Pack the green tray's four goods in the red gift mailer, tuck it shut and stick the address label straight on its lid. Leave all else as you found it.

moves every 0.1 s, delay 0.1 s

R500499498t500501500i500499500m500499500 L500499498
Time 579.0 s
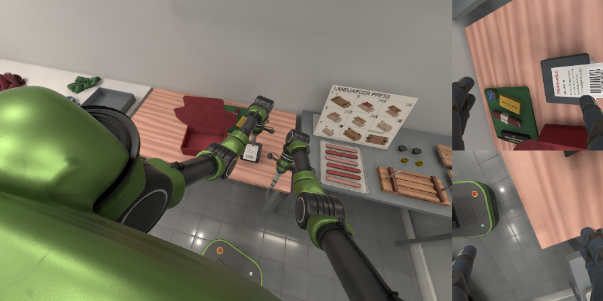C556 R563705351500600500554500584126t500425646i512574647m488574647e560624283 L544692410526588540453548426126t500575645i512426647m488426647e491630328

R508503497501508500500t500509500i500491500m500491500 L487498493501500500500
R520509496503522499500t500512500i500488500m500488500 L466497483504500499500
R532513492505534498500t500511500i500489500m500489500 L446497474506501499500
R538512487507541498500t500510499i500490499m500490499 L435496467507501498500
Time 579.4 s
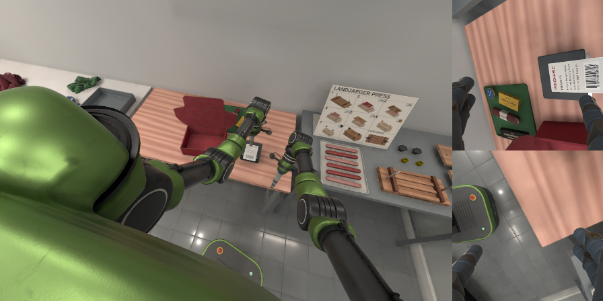C556 R568708350501600502568498573108t500437646i512562647m488562647e563627279 L536692407527586543453550428126t500575645i512426647m488426647e485637320

R541508482507543498500t500511500i500489500m500489500 L431495465508501498500
R541505479507543499500t500511500i500490500m500490500 L431495464508500498500
R541502478507543499500t500506500i500495500m500495500 L432494464508500499500
R541501477507543499500i500498500m500498500 L433494465507500499500
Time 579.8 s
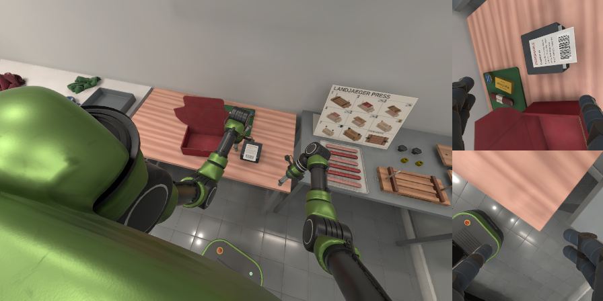C556 R582710345505600508594492533085t500448646i512551647m488551647e567638266 L514690397529582550454558433126t500575645i512426647m488426647e470649303

R541499476507543499500t500505500i500496500m500496500 L434493465506501500500
R541499475507543499500t500513500i500490500m500490500 L435492464506500500500
R540499475507543499500t500503500i500497500m500497500 L435491463506500500500
R539499475507543499500t500496500i500502500m500502500 L435491463507500499500
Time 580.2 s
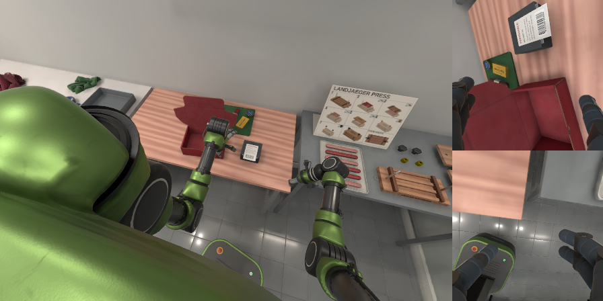C556 R595710338511599511598491485071t500457646i512545647m488545647e568645251 L493688386530578555454562437126t500575645i512426647m488426647e460654285

R539499475507543499500 L447492470
R539500475507543499500 L468495481
R539500475507543499500
R539499475508543499500 L497500498
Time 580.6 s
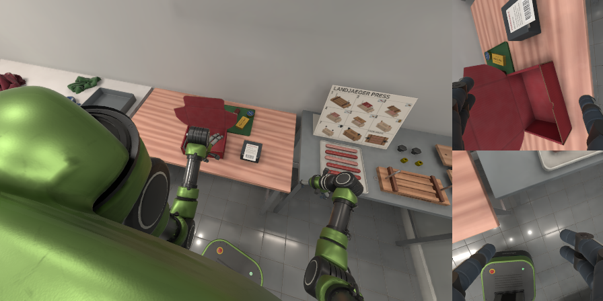C556 R608710331517598512580493440082t500450646i512549647m488549647e566650241 L480686379531575558454566440126t500575645i512426647m488426647e457654275

R532498480507535499500
R520498487504522499500
hold
hold
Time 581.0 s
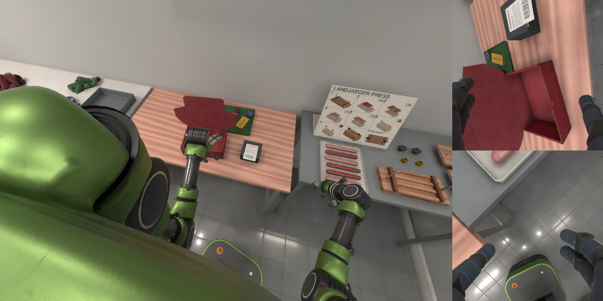C556 R616710325521597511557497418082t500450646i512549647m488549647e564651235 L480686379531575558454565440126t500575645i512426647m488426647e457654274

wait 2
L500499499
hold
R499499498 L499498498
hold
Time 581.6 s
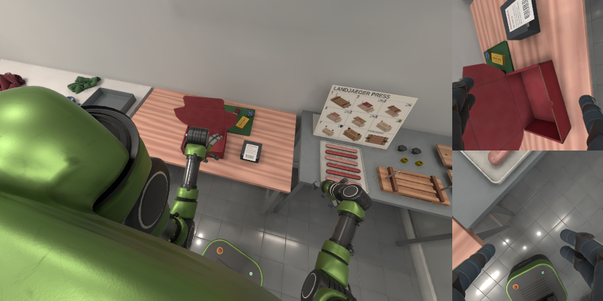C556 R616710325522597511557496418082t500450646i512549647m488549647e564651234 L480686379531575558454565440126t500575645i512426647m488426647e457654274

hold
hold
hold
B502500502
B507502506
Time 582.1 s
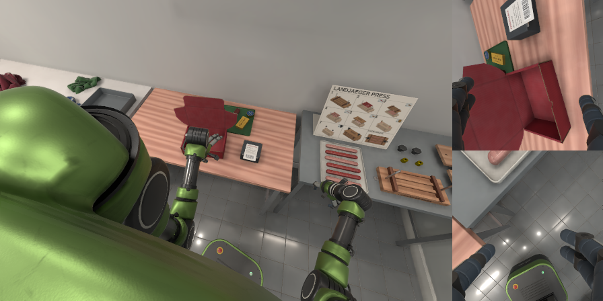C556 R616710325522597511557496418082t500450646i512549647m488549647e564651234 L480686379531575558454565440126t500575645i512426647m488426647e457654274

B514503513
B521505520
B527507527
B534510533
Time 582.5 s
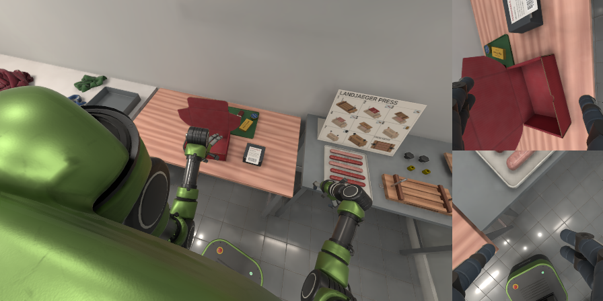C556 R616709326522597511557497418082t500450646i512549647m488549647e564651236 L480686379531575559454566440126t500575645i512426647m488426647e457654275

B540511539
B545512544
B549513548
B553515552
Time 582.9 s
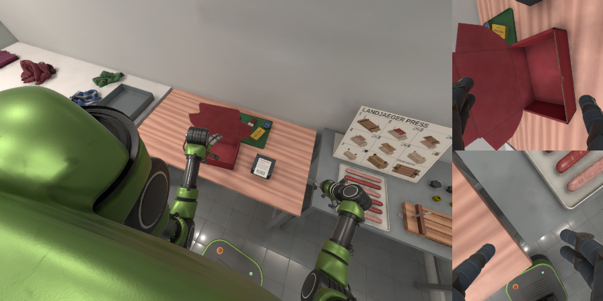C556 R616710326522597511557496418082t500450646i512549647m488549647e564651235 L480686379531575558454565440126t500575645i512426647m488426647e457654275

B556516556
B558517558
B560518560
B561518560
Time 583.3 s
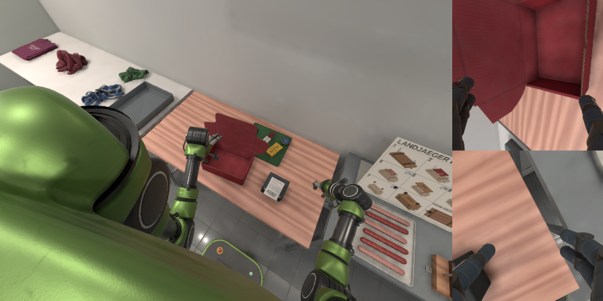C556 R616710325522597511557496418082t500450646i512549647m488549647e562651230 L479686379531575558454565440126t500575645i512426647m488426647e456654272

B562518561
B561518560
L499499498501500500500 B559518558
B556516555
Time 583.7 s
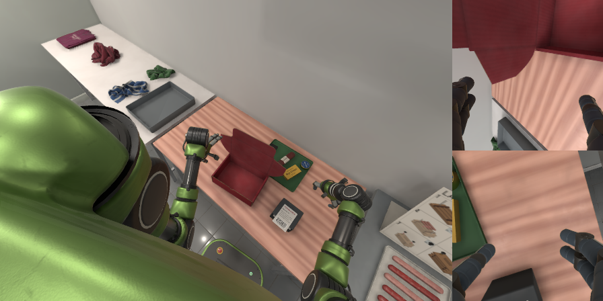C556 R616710325522597511557496418082t500450646i512549647m488549647e563651234 L479686378531575558454565440126t500575645i512426647m488426647e456654273

B553515553
B550514550
L499499498 B545513545
B540511539
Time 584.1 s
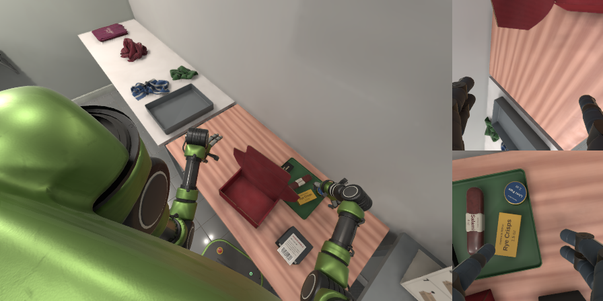C556 R616710325522597511557496418082t500450646i512549647m488549647e563651233 L479686378531575559454566440126t500575645i512426647m488426647e457654273

B534509533
B528507528
B521505521
B515503515
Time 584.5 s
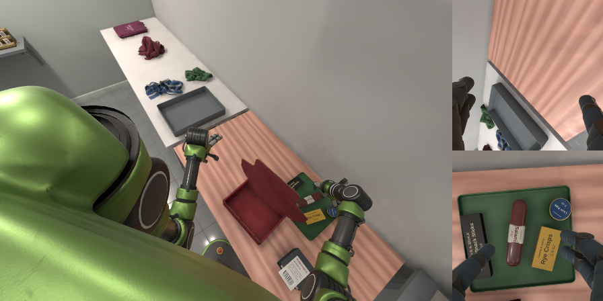C556 R616710324522597510557496418082t500450646i512549647m488549647e563651233 L479686378531575559454566440126t500575645i512426647m488426647e457654272

B508502507
hold
hold
hold
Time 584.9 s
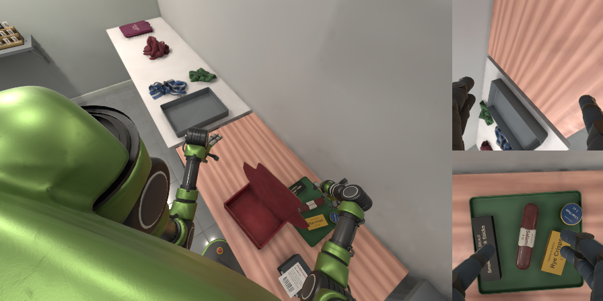C556 R616710325522597511557496418082t500450646i512549647m488549647e563651234 L479686378531575559454566440126t500575645i512426647m488426647e457654273

hold
hold
R498502502
R485514510498499504500t500508500i500491500m500491500
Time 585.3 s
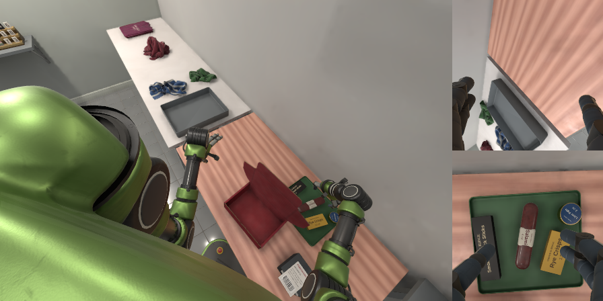C556 R616710325522597511557496418082t500450646i512549647m488549647e564651234 L480686378531575559454566440126t500575645i512426647m488426647e457654273

R471528519495499508500t500502500i500498500m500498500
R459539527493499511500t500510500i500493500m500493500
R454543531493499512500t500504500
R452543532493498512500t500504500i500495500m500495500
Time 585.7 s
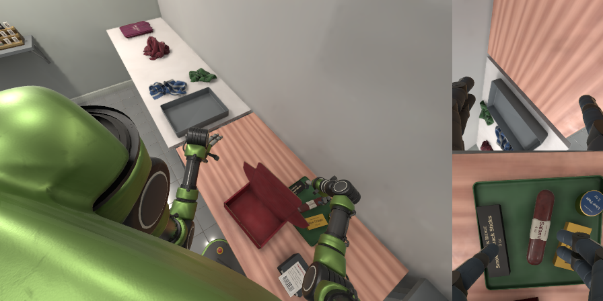C556 R605720333512599504558497419067t500458646i512542647m488542647e566649242 L480686378531575559454566440126t500575645i512426647m488426647e457654274

R453540530493498512500t500505499i500496499m500496499
R466528521t500513498i500490499m500490499
R480515510t500503500i500497500m500497500
Rt500497500i500501500m500501500
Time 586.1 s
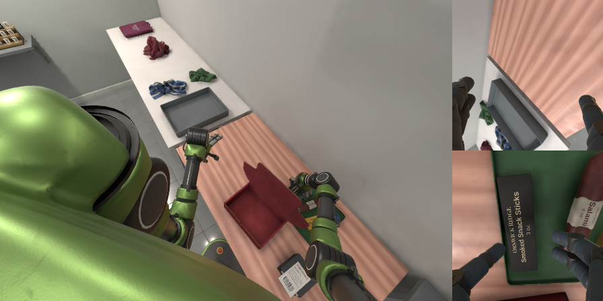C556 R593731340502600498560497420051t500466645i512535646m488535646e568644253 L480686378531575559454566440126t500575645i512426647m488426647e457654273

R498500499500500501500
R500499498i500503500m500503500
hold
hold
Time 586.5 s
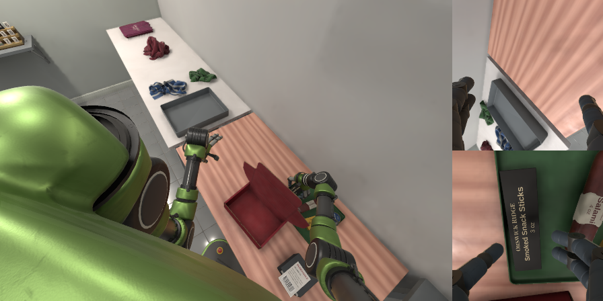C556 R593731341501600498560498420061t500461645i512538646m488538646e568644255 L479686378531575559454566440126t500575645i512426647m488426647e457654273

R501510499
R501520499
R501527498
R502526498501500500500
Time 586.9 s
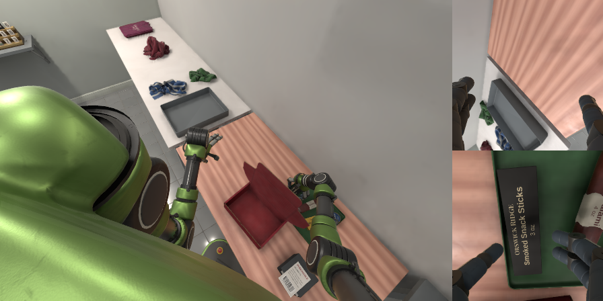C556 R593736340501600498560498420061t500460645i512538646m488538646e570642257 L480686378531575559454566440126t500575645i512426647m488426647e457654273

R504520494
R506512492t500504500i500496500m500496500
R505508491t500505500i500495500m500495500
R504508492t500500501i500495500m500495500
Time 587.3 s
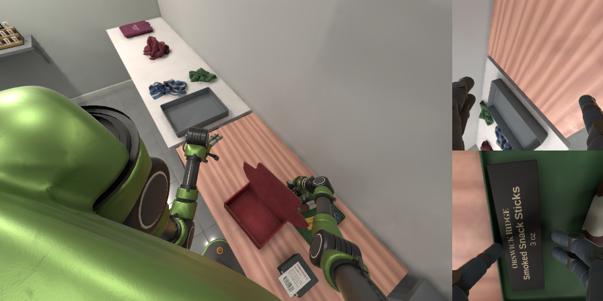C556 R594742339501600499560499420056t500463645i512536646m488536646e572641259 L480686378531575559454566440126t500575645i512426647m488426647e457654273

R503507495i500495500m500495500
Ri500495500m500495500
Rt500499500i500495500m500495500
Ri500495500m500495500
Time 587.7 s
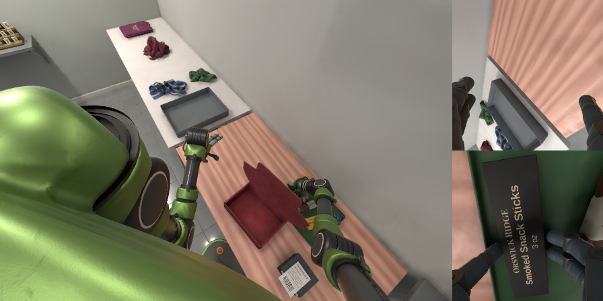C556 R595743338501600499560499420052t500461646i512530646m488530646e573640260 L480686378531575559454566440126t500575645i512426647m488426647e457654273

Ri500495500m500495500
Ri500495500m500495500
Ri500495500m500495500
Ri500495500m500501500
R500492497t500503500i500499500m500499500
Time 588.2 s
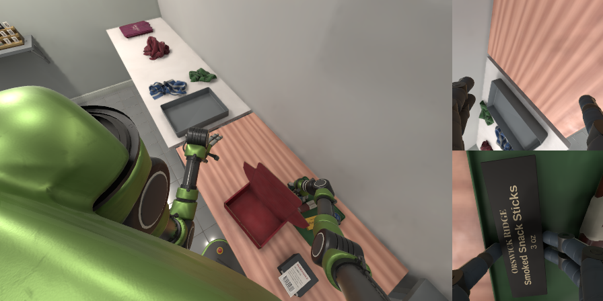C556 R595744338501600499560499420048t500461646i512525647m488526647e573640260 L480686378531575559454566440126t500575645i512426647m488426647e457654273

R502478494500499499500t500507499i500498499m500496499
R508466483499495499500t500511498i500495498m500493498
R517463465499490499500i500494498
R523468447498486498500i500492498m500492498
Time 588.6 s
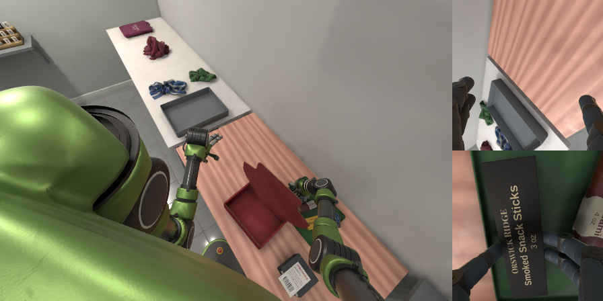C556 R596737335501600499562498422046t500463645i512525647m488526647e570645251 L479686378531575559454566440126t500575645i512426647m488426647e457654273

R524474436498484498500
R521479431498483498500
R517483429498483498500
R513486427497484497500
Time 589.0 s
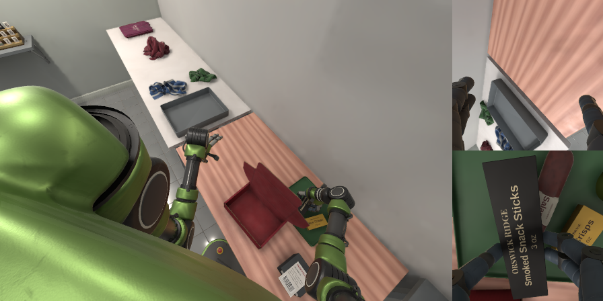C556 R604729316504600498575496434046t500463645i512525647m488526646e565651236 L479686378531575559454566440126t500575645i512426647m488426647e457654273

R508488426497484497500
R503490426497483497500
R497491426497482497500
R491491426497481497500
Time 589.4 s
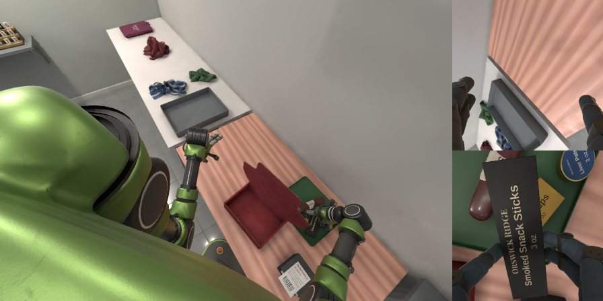C556 R607725295507600496584492446046t500463645i512525647m488526646e560653225 L480686378531575559454566440126t500575645i512426647m488426647e457654273

R484492427497480497500
R474492431497478497500
R463492437497475497500
R451491449497473497500
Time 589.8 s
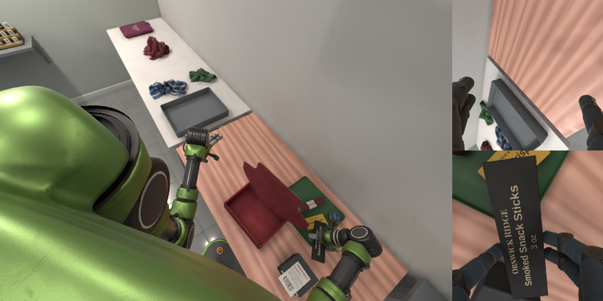C556 R603722272512599496593488466046t500463645i512525647m488526646e547654213 L480686379531575559454566440126t500575645i512426647m488426647e457654274

R440491465497472497500
R433492484498472498500
R430493502498473498500
R432494518499474499500
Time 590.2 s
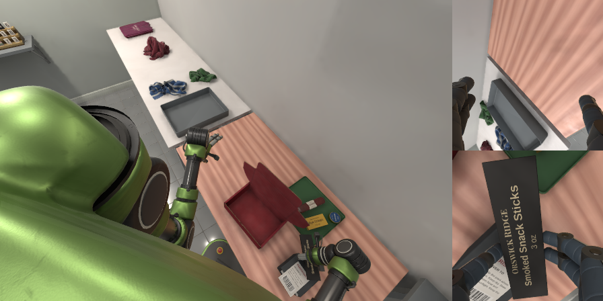C556 R583719260517599498599483500046t500463645i512525647m488526646e534651196 L480686379531575559454566440126t500575645i512426647m488426647e457654274

R435495530500476499500
R438496539501478500500
R441497546501480501500
R445499551501481501500
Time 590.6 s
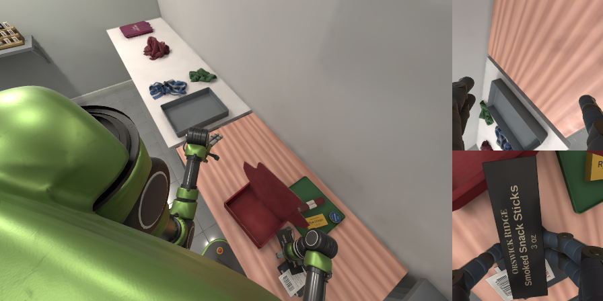C556 R562718269519598502595481526046t500463645i512525647m488526646e544651192 L480686379531575559454566440126t500575645i512426647m488426647e457654274

R448500555501482501500
R451503558502482500500
R455505560502482500500
R460508563503482499500
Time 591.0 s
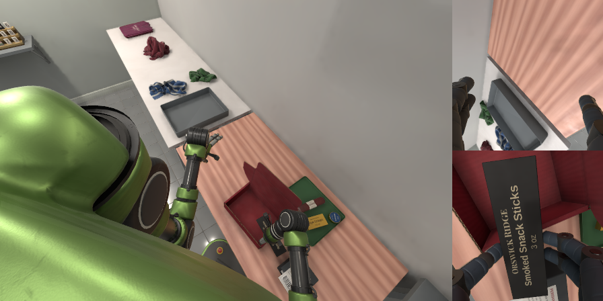C556 R546718286518598507587481545046t500463645i512525647m488526646e550654207 L480686379530575559454566440126t500575645i512426647m488426647e457654274

R465511564503481499500
R474510554503484499500
R484507534
R493502515502495500500
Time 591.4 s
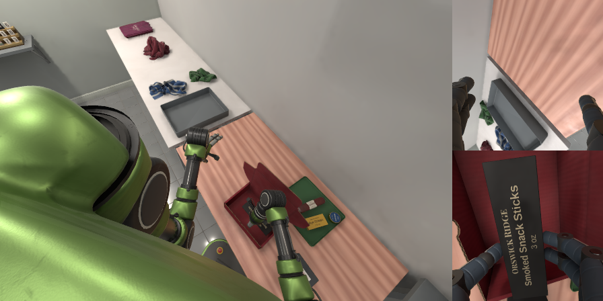C556 R536721304518598512578478559046t500463645i512525647m488526646e550654222 L480686379531575559454566440126t500575645i512426647m488426647e457654274

R498500503
hold
hold
hold
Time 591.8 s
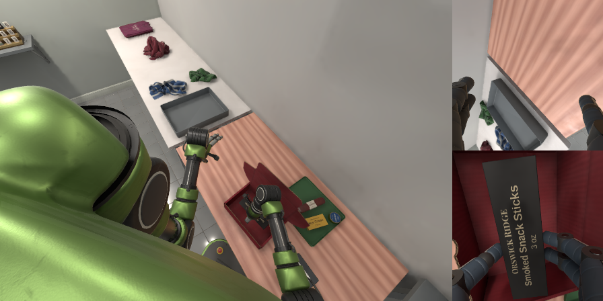C556 R535722308518597514575477562046t500463645i512525647m488526646e549654226 L480686378531575559454566440126t500575645i512426647m488426647e457654273

hold
R500517499498500502500
R500535499497500504500
R500548499496500505500
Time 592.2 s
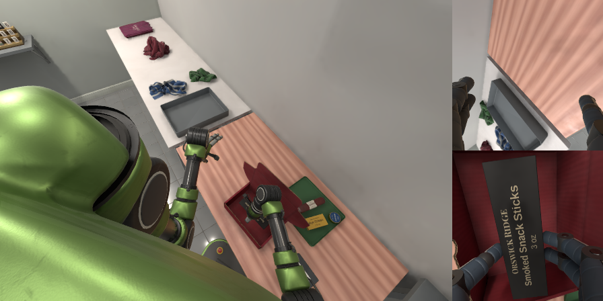C556 R535724308517598513575478563046t500463645i512525647m488526646e549654227 L480686378531575559454566440126t500575645i512426647m488426647e457654274

R500549499497500505500t500506500i500494499m500494499
R500541499498500504500t500502500i500498500m500498500
R500530499t500499500i500501500m500501500
R500517499t500498500i500502500m500502500
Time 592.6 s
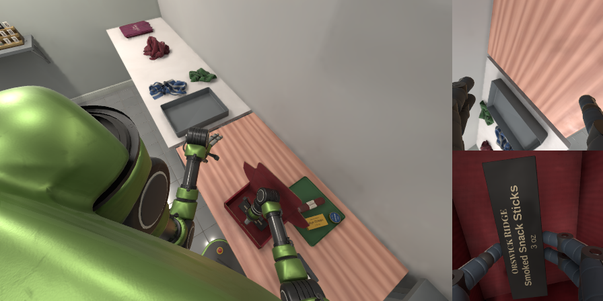C556 R534740308512599510576485563047t500462645i512525647m488526647e549653233 L480686378531575559454566440126t500575645i512426647m488426647e457654273

Rt500497500i500504500m500504500
Rt500497500
hold
Rt500496500
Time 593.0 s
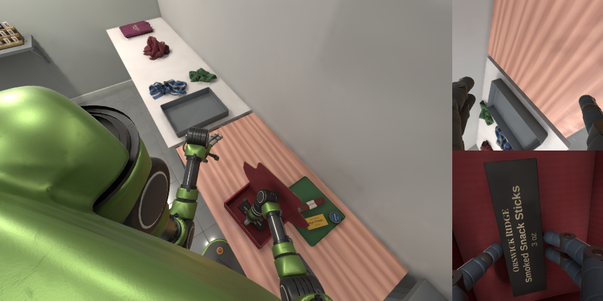C556 R534742308511599510576485563052t500460645i512529647m488530647e549652234 L480686379531575559454566440126t500575645i512426647m488426647e457654274

hold
R500501498500500499500
Rt500497500
Rt500497500
hold
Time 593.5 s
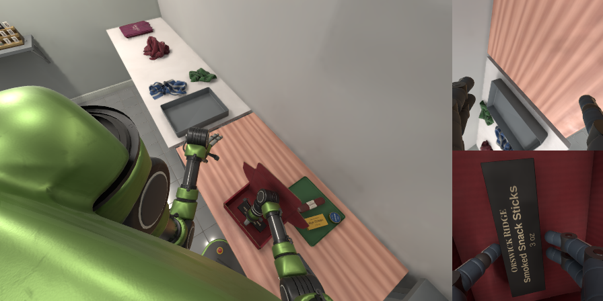C556 R534742308511599509576486563055t500458645i512530647m488530647e549652234 L480686379531575559454566440126t500575645i512426647m488426647e457654274

hold
R504484496502497499500
R508467493503494499500
R517454485506488499500t500501501i500505500m500505500
